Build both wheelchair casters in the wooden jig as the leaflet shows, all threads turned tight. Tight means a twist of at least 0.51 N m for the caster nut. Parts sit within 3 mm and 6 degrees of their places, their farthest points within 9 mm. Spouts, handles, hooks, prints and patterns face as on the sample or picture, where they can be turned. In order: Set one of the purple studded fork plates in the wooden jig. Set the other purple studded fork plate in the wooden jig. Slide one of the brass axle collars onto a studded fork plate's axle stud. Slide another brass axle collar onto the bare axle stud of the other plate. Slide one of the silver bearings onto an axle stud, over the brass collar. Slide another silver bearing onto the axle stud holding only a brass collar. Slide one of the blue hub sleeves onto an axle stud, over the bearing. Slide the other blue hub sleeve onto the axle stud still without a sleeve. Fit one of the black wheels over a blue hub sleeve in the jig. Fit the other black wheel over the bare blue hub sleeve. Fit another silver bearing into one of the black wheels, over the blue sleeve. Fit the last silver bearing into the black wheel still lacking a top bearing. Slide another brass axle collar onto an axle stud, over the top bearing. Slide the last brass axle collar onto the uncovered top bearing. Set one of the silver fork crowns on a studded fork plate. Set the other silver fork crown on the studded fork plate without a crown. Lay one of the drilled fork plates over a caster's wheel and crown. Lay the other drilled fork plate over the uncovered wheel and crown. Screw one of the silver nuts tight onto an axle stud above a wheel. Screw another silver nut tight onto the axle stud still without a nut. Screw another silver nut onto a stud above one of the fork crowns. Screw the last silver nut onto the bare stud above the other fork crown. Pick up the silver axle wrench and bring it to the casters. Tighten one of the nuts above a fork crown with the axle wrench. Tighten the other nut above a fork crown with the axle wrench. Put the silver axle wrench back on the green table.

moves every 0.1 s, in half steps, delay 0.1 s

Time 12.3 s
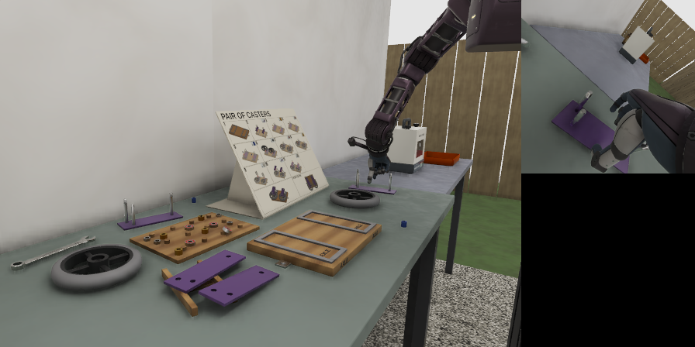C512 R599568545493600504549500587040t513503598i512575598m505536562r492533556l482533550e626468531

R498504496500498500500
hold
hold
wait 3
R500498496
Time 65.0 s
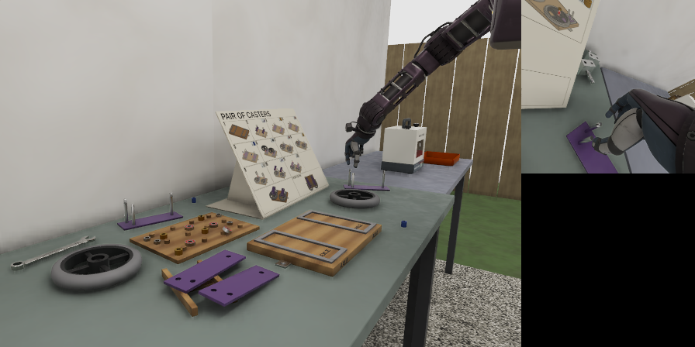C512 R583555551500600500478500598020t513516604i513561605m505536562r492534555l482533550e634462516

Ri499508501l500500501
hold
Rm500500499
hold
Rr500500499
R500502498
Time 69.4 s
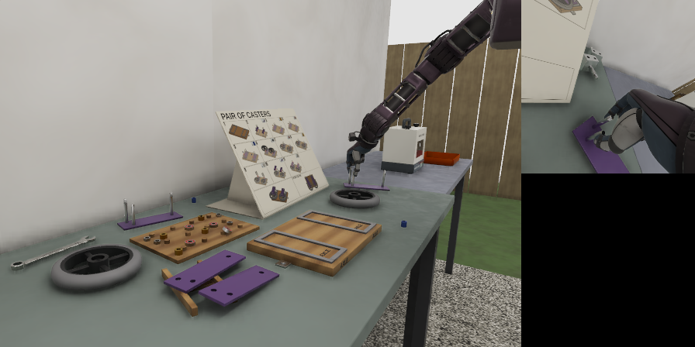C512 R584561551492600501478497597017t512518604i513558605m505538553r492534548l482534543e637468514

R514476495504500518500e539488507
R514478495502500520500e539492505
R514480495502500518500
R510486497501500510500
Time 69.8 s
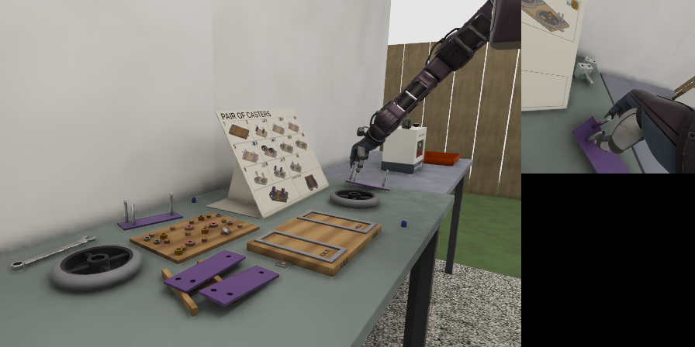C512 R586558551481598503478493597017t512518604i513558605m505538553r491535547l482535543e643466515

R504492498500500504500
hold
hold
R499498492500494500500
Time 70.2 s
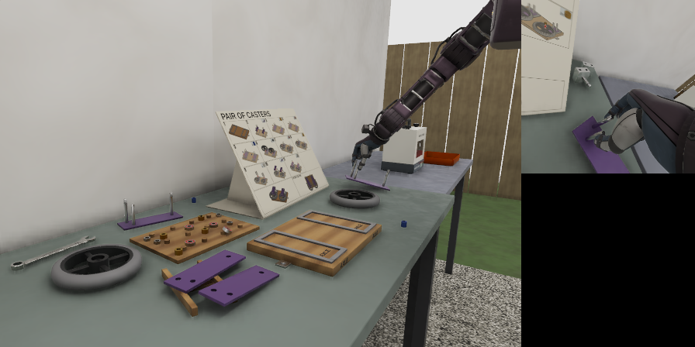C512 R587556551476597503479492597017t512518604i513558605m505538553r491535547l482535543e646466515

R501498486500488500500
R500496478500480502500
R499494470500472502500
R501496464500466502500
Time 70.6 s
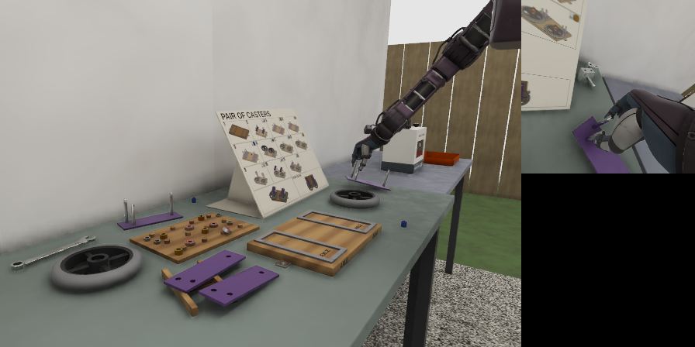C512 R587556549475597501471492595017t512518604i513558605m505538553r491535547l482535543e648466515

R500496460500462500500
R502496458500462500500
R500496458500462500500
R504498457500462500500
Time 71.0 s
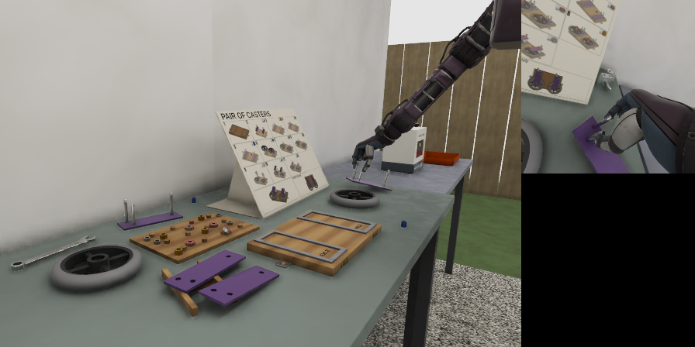C512 R587556541476597495448491585017t512518604i513558605m505538553r491535547l482535543e653465515

R504498455500462500500
R504498455500462500500t503516497r500501499
R504496457500462500500
R506496457500462500500
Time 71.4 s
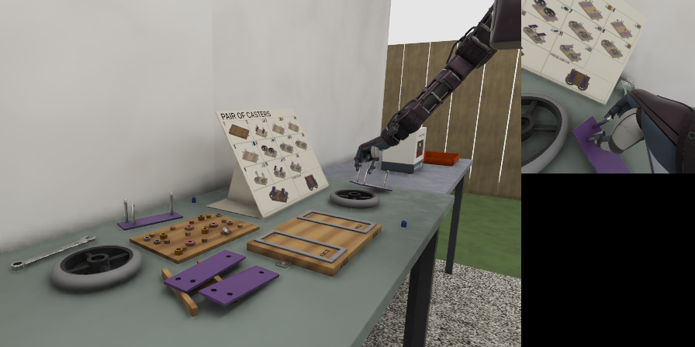C512 R588556532478597489427491567017t512518604i513558605m505538553r491535547l482535543e657465514

R506498459500464500500
R505498463500470500500
R501500470500478498500
R496500478502486498500
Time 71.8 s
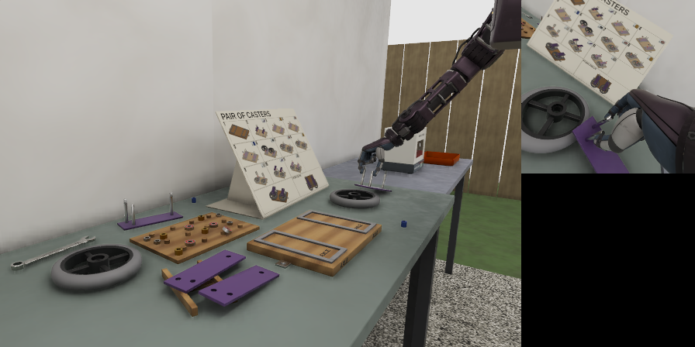C512 R589556524482597484412491547017t513518605i513558605m505538553r491536547l482535543e661466513

R493502485504494498500
R493502491506498495500
R495502494504500496500e477488510
R498502496504500496500e483490508
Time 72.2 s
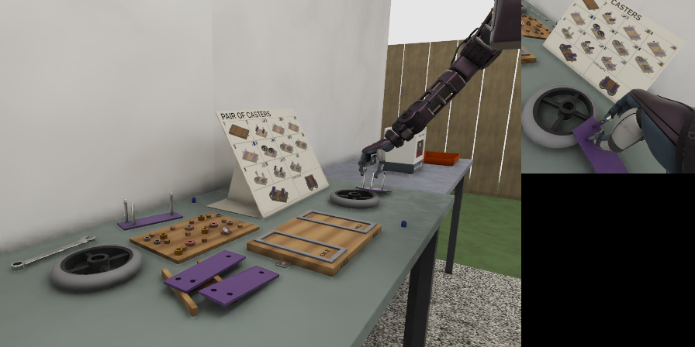C512 R588557521485598485409492541017t513518605i513558605m505538553r491536547l482535543e659465513

Re486496505
R498500496502500498500
hold
hold
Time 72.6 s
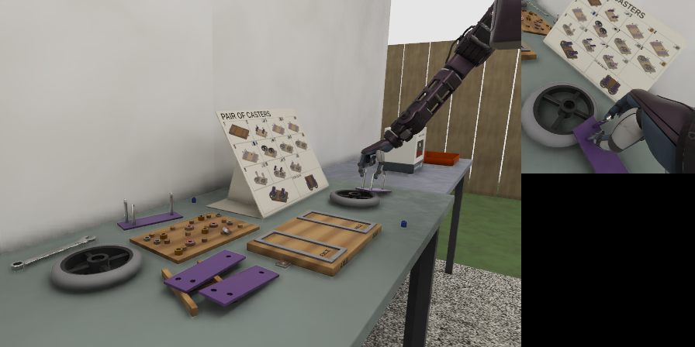C512 R588558521487598487409493541017t513518605i513558605m505538553r491536547l482535543e655463515

hold
hold
hold
Rt500510498i501490498
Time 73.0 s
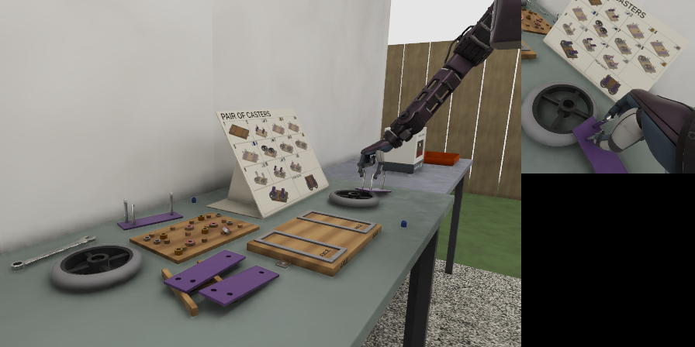C512 R588558521487598487409494541017t513518605i513558605m505538553r491536547l482535543e655463515

Rt500502500i500498500
Rt500498500i500501500
Rt500496500i500503500
Rt500494500i500507500m500500501r500500501l500500501
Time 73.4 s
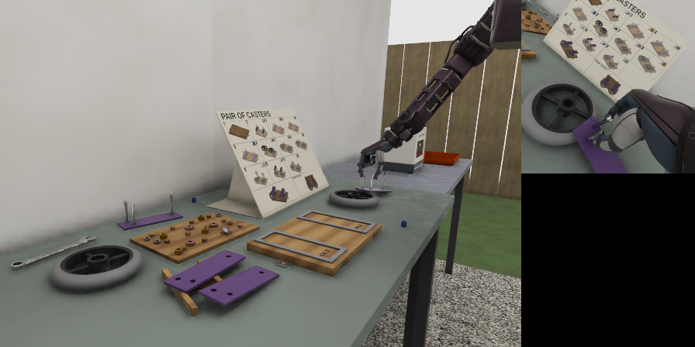C512 R588558521487598487409494541019t513516605i512559606m505538553r491536547l482535543e655463515

Rt500484499i500518499m500499504r500499503
Rt500488500i500515500m500498506r500497504l501498504
Rt500492500i500509500m500499506r500499505l500499503
R500500498m500500505
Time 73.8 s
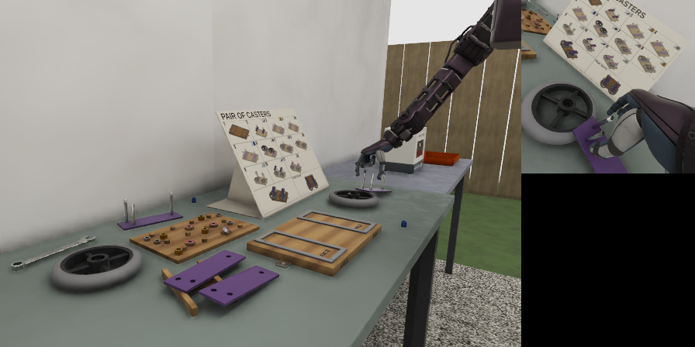C512 R588558521487598487409494541040t513503605i512576605m505536558r491534550l482534546e655463515

Rr500500502l500500501
Rt500501500m500500502r500500502l501500501
Rl501500501
R500498498500502500500m500500501r500500502l500500501
R502500500500504500500l500500501
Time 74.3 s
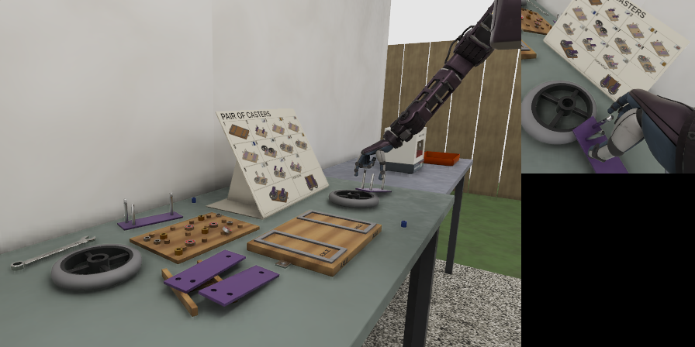C512 R588558521487598487409494541041t513502605i512576606m505536562r491534554l482533548e655463515

R504504502500508498500l500500501
R509508507500516498500r500500501l500500501
R513510511500522496500
R517514515498524496500
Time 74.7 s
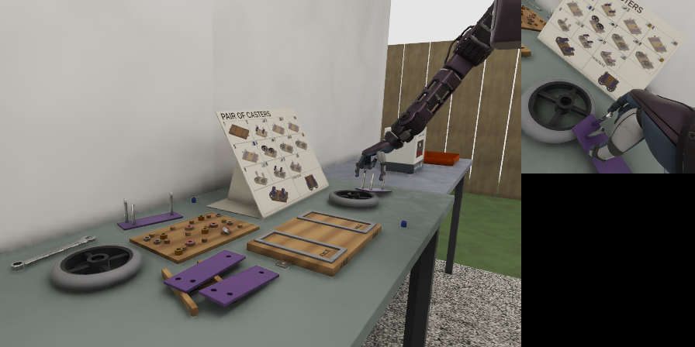C512 R589559522487598487412494546041t513503605i512576606m505536562r491534555l482533549e655464515

R517514515498526496500l501500501
R519516514498528496500
R517514515500526496500
R515512513500522496500l500499500
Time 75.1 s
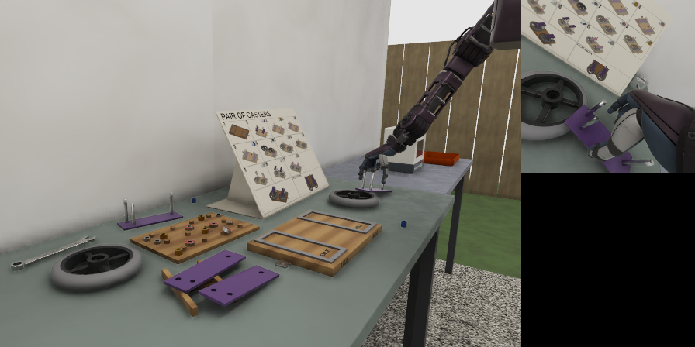C512 R593562525487598488422498562040t513503605i512576606m505536562r491534555l482533550e654464515

R511510509500516496500
R506504503500510498500
hold
R500498498500500500500
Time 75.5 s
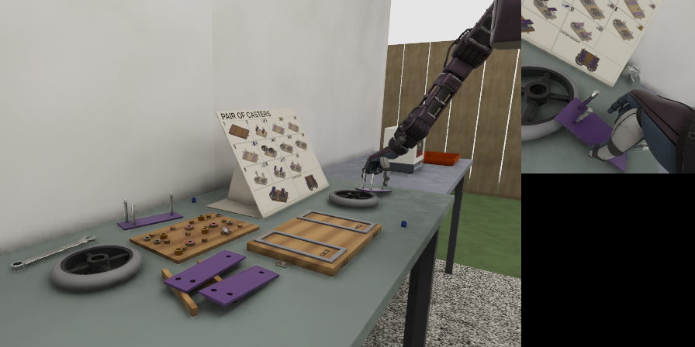C512 R596564528488599489430500571040t513503605i512576606m505536562r491534556l482533550e654465515

R498500498
hold
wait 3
Rt500498500i502503500m499500506
Rt500493500i504508500m499504522
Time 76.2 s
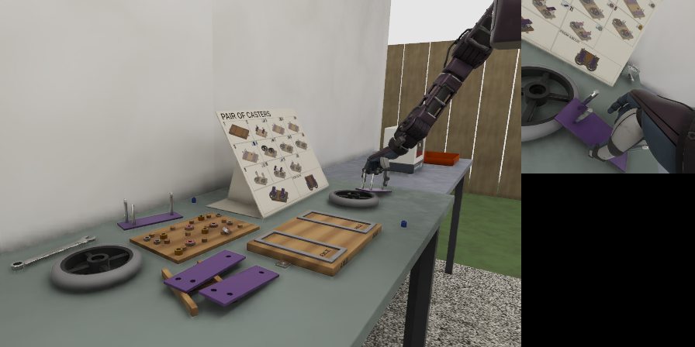C512 R596564528488599489430500571040t513503605i512576606m505536562r491534556l482532550e653465515

Rt500489499i505511499m499530539
Rt500489499i506510499m499550536
Rm499543521
Rm503529504
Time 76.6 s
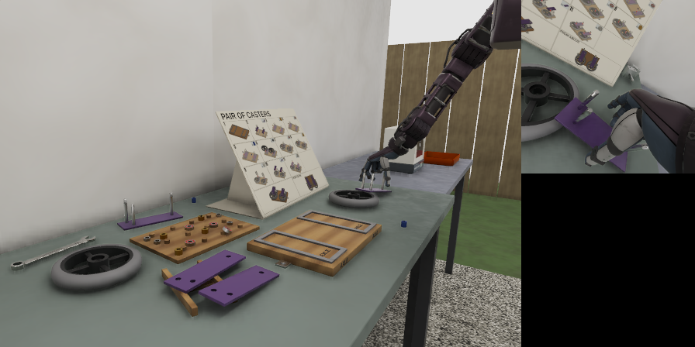C512 R596564527488599489430500571068t513493604i517587605m502560601r491534556l482532550e653465515

Rm502512500
Rm502506499
hold
hold
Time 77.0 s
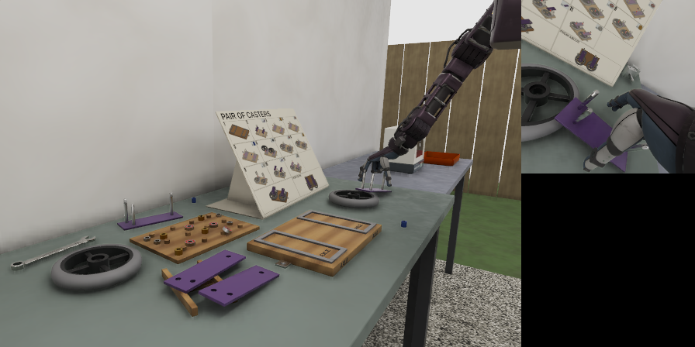C512 R596564528488599489430500571080t513490603i520587605m505589605r491534556l482532550e653465515

R500500498t500509501i500490500m500490500
R500504498i500489500m500488500
R498508496t500508501m500489500
R498510496t500506500
R498512496t500506500i500498500
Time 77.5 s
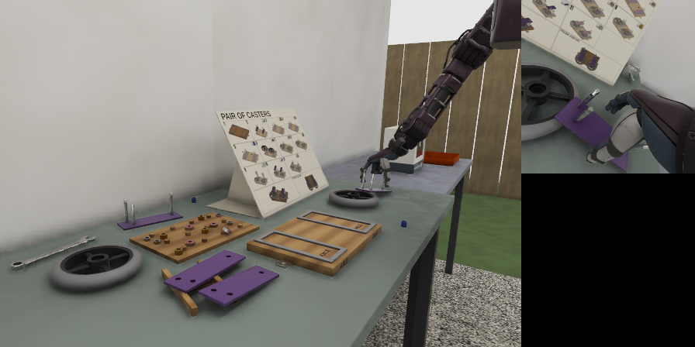C512 R595565527488599489430500571066t513498604i520577605m506578605r491534556l482532550e653466514

R498516496498498500500t500517500i500492500m500493499r500500498l501501499
R498516496t500501500i500500501m500499500r501500500l501500500
R498514496i500502500r500500501
R500512496r500500501l500500501
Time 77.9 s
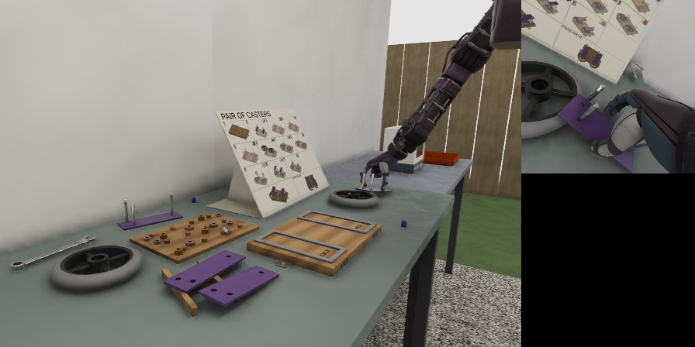C512 R595569527488599488429500570053t513508605i520573606m506574605r492534555l482533549e652469513

R498508498500500502500
R500504498
R500502498
hold
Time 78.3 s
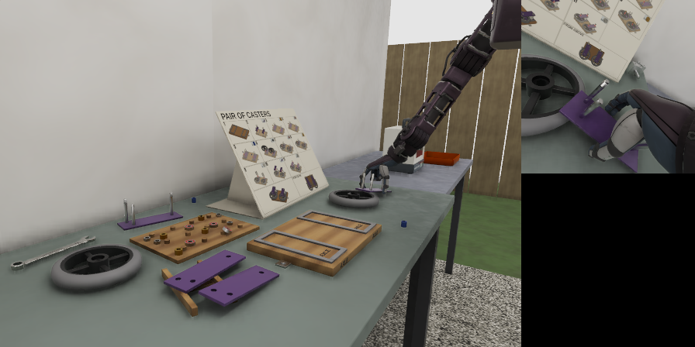C512 R595571527487598487429500570060t513503604i520576605m506575605r492534556l482533550e652471512

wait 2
R498500498t500506500i500494500m500495500
R496500500
Ri500494500m500495500
Rt500505500i500495500m500495500
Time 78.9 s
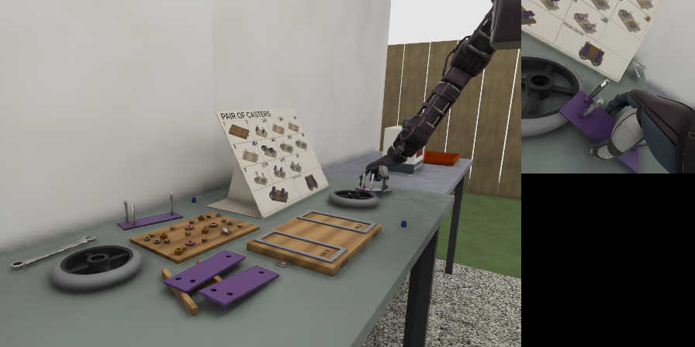C512 R595571527487598487429500570053t513506604i520572605m506572605r492534556l482533550e652471512

Rt500499500i500495500m500495500
Rt500499500i501500500m500495500
Rt500506500i500498500m500498500
Rt501518499i500495500m500496499r500500498l500500498
Rt502527496i499489499m500492498
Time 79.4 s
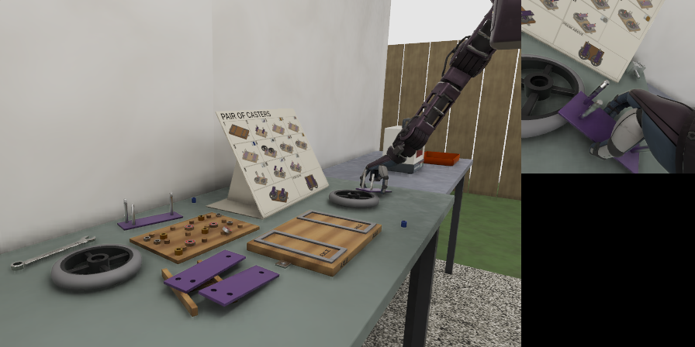C512 R595571527487598487429500570049t513506604i520568605m506567605r492534556l482533550e652471512

Rt502526495i499488498m499490497r500500497l501500498
R500496498t502525495i499486498m499487497l501500498
R500494498r500500498
R500490498502500498500r500500498l500500498
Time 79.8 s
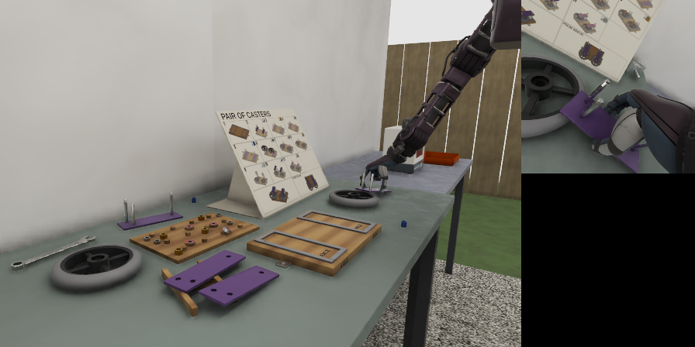C512 R595571527487598487429500570045t513510605i520568605m505568605r492534553l483533548e652471512

R498484498504500498500r500500498l500500498
R496480498506500495500
R498476496507500493500r500500498l500500498
R498472496509500491500
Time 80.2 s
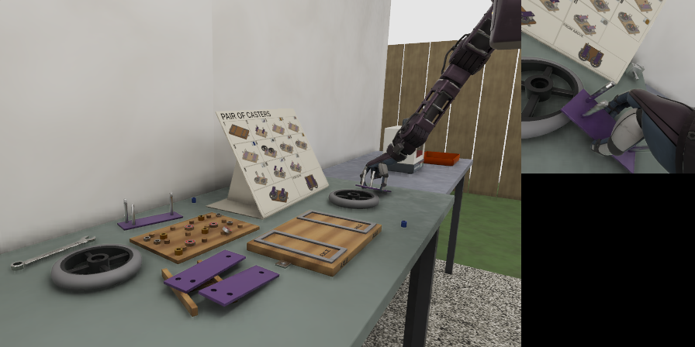C512 R594569527489599489429500570045t513510605i520568605m505568605r492534551l482533545e651469513

R500472496509500491500
R500476496507500491500t501525495r500501498l500501499
R500484498505500493500
hold
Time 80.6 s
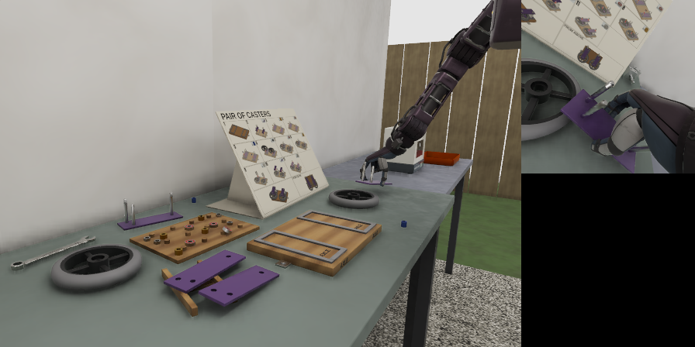C512 R594564527495600495429500570045t513510605i520568605m505568605r492534549l482533544e650464515

hold
hold
R504496498500506500500r499501499l500501499
R506494497500512500500
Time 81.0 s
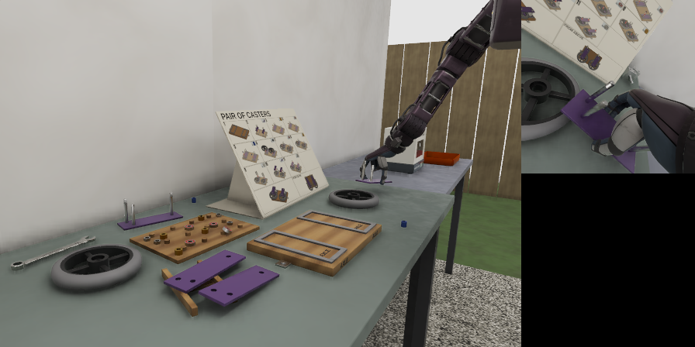C512 R594563527496600496429500570045t512510605i520568605m505568605r492535548l482534543e650464516

R512490497500522500500e500494502
R516488497500530500500
R518486498500538500500
R520488498500540500500
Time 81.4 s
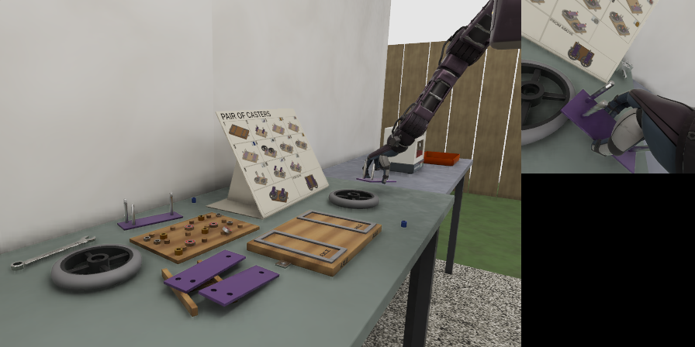C512 R597562527496600497440500580045t512510605i520568605m505568605r491535547l482535543e650463516

R520488498502540500500
R520486498502540500500
R520486498500540500500
R518486498500538500500e498500500
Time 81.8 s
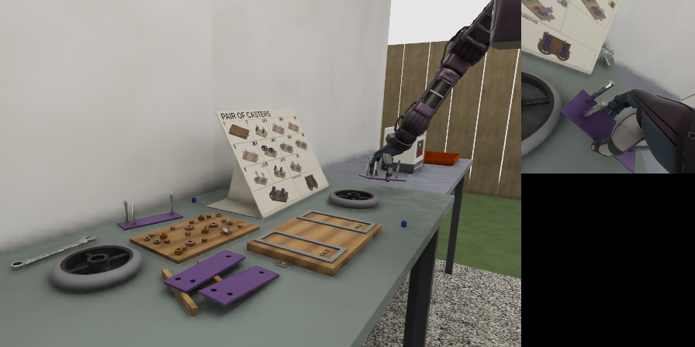C512 R601560527495600498465500594045t512510605i520568605m505568605r491535547l482535543e651463515

R516490499500534500500e496500500
R512490499500526500500e496500500
R508492497500516500500e498500500
hold
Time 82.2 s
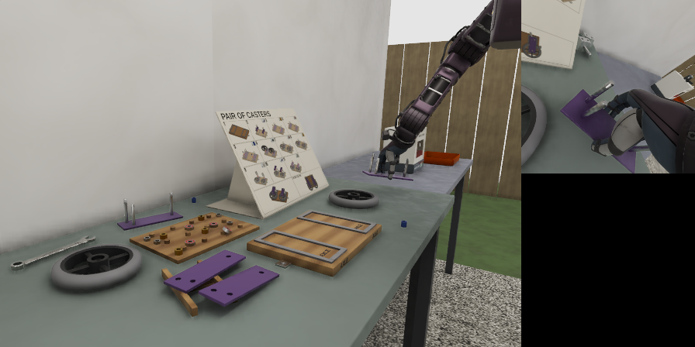C512 R604559527494600499489500599045t512510605i520568605m505568605r491535547l482535543e651463515

hold
hold
B500502500
B501509500
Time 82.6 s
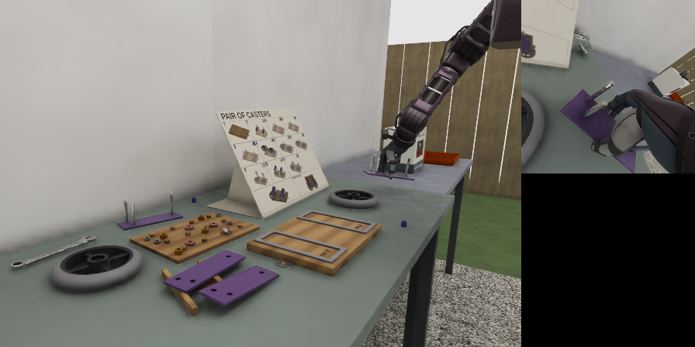C512 R605558527494600500492500600045t512510605i520568605m505568605r491535547l482535543e651463516

B502519500
B503528500
B503537500
B504545500
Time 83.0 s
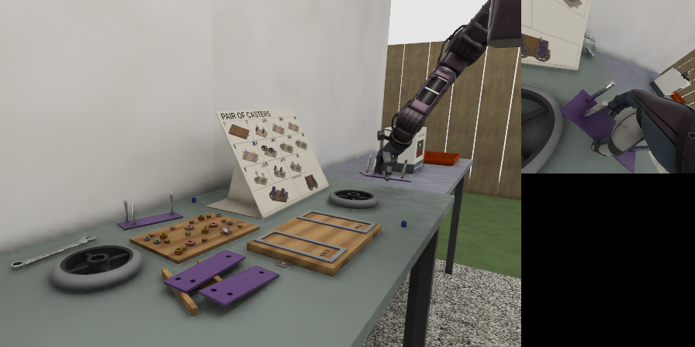C512 R598558520494600500491500600045t512510605i520568605m505568605r491535547l482535543e646463510

B505552500
B506557500
B506562500
B506565500
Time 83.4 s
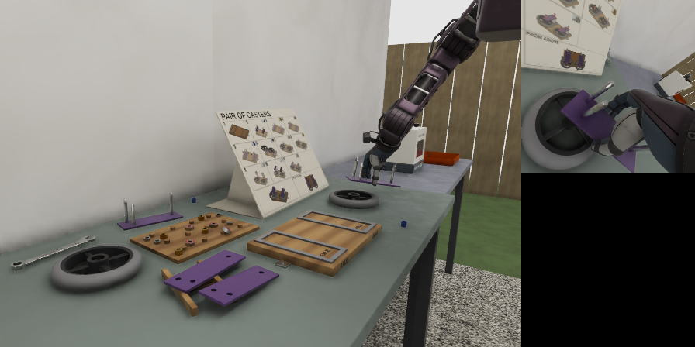C512 R583558502494600500491500600045t512510605i520568605m505568605r491535547l482535543e631463493

B507567500
B507567500
B506565500
B506564500
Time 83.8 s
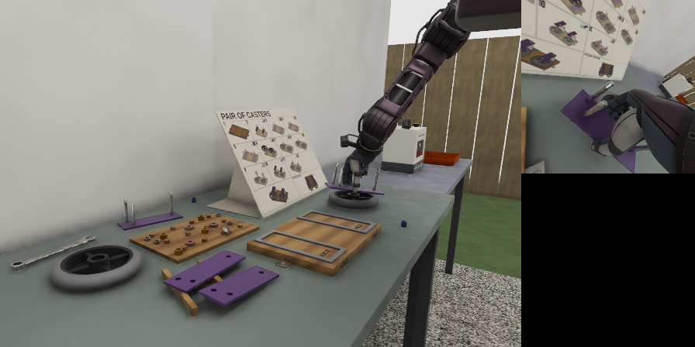C512 R563558480494600500491500600045t512510605i520568605m505568605r491535547l482535543e612463471

B506559500
B505554500
B505548500
B504540500
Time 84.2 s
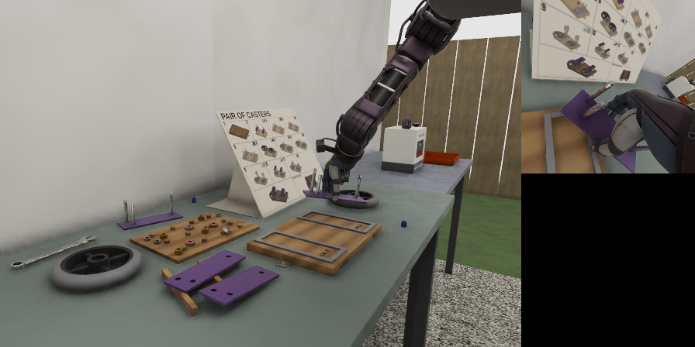C512 R546558460494600500491500600045t512510605i520568605m505568605r491535547l482535543e595463450

R502498500 B503533500
B502523500
B501514500
hold
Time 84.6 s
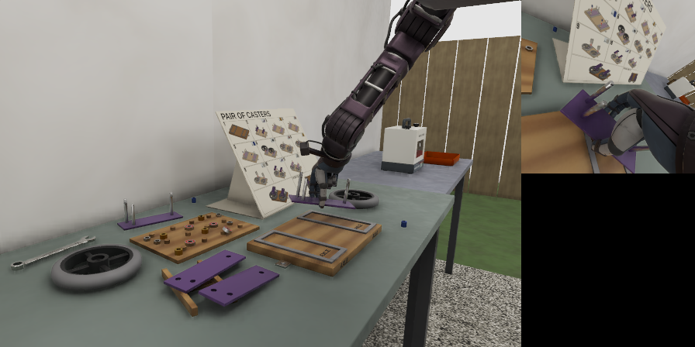C512 R538558450494600500491500600045t512510605i520568605m505568605r491535547l482535543e585463438

hold
hold
hold
hold
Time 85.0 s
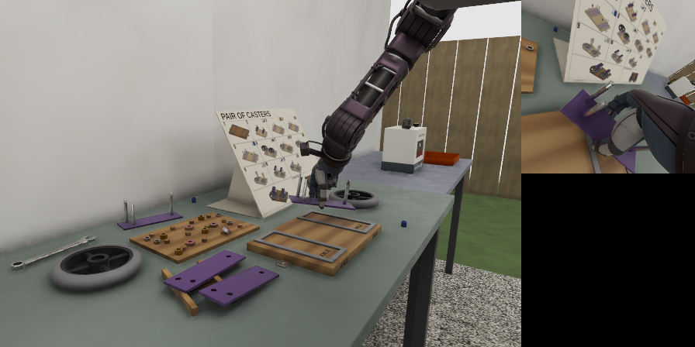C512 R538559451494600499491500600045t512510605i520568605m505568605r491535547l482535543e585463438

hold
hold
hold
R504498500500506500500t503525495i498486498m500487497r500501500
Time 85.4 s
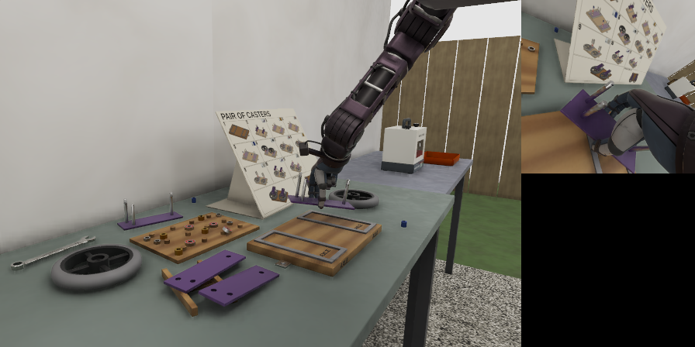C512 R538558450494600500491500600045t512510605i520568605m505568605r491535547l482535543e584463438

R506500497500512500500
R510502497500522500500
R516504499500532500500
R520506500500536500500
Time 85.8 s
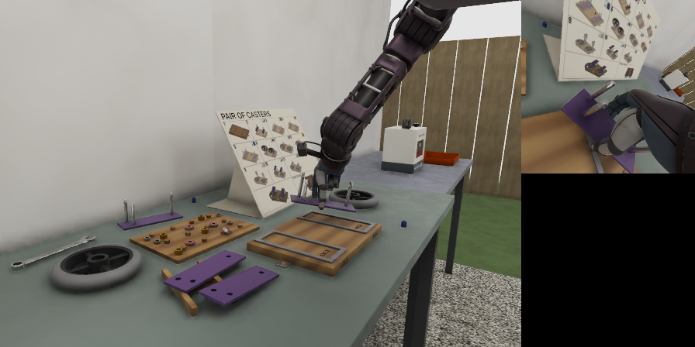C512 R539559450494600500503500600045t513510605i519568605m505568605r491536547l482535543e584464438

R520506502502538500500
R520506502502540500500
R520506500500540500500t500525495m500488497
R520506500500540500500e488510497
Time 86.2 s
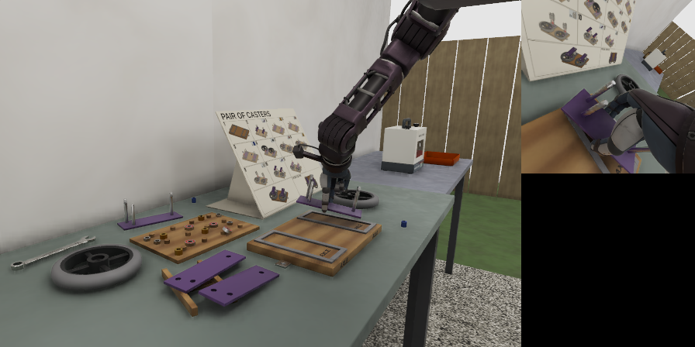C512 R544561451494600502531500595045t514510605i519568605m505568606r491536547l482535543e583467437

R520506500500538500500e488506499
R516504501502534500500
R514504501502526500500
R508500499500516500500
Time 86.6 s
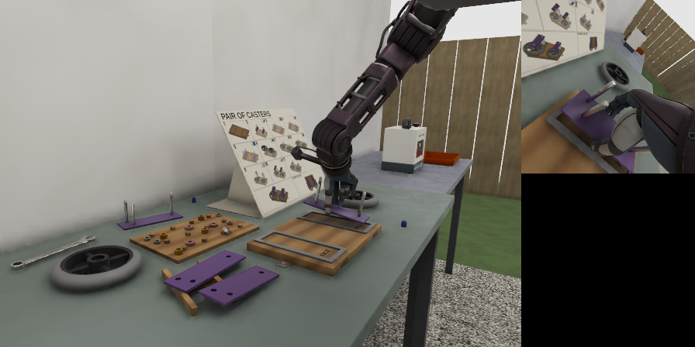C512 R548563452495600504554499584045t512510605i519568605m505568606r491536547l482535543e581469436

R502498498
hold
hold
hold
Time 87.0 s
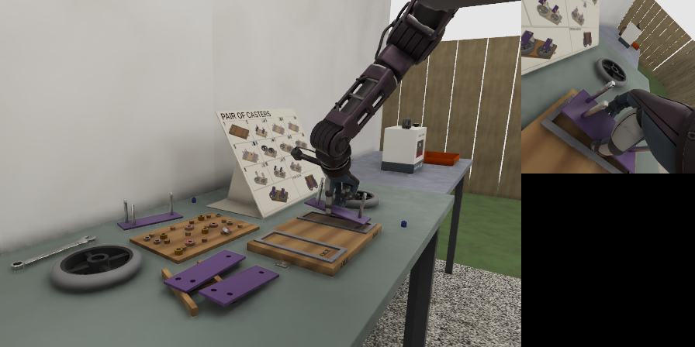C512 R548563452495600504558500582045t512510605i519568605m505568606r491536547l482535543e580469436

hold
R498498498500500498500
R498502498500498496500
R496504496500498496500
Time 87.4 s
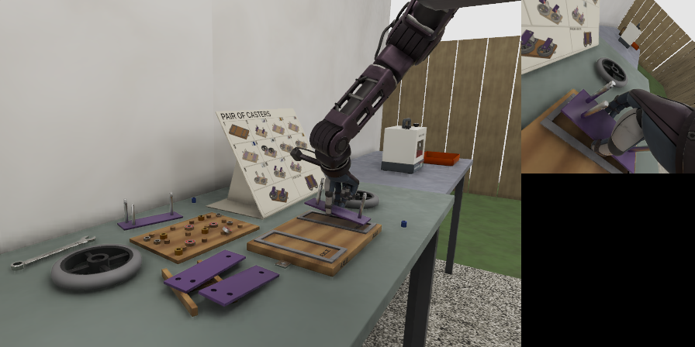C512 R548564452496600504557499582045t512510605i519568605m505568606r491536547l482535543e579470436

R496506496500500496500
R496504496500500496500
hold
hold
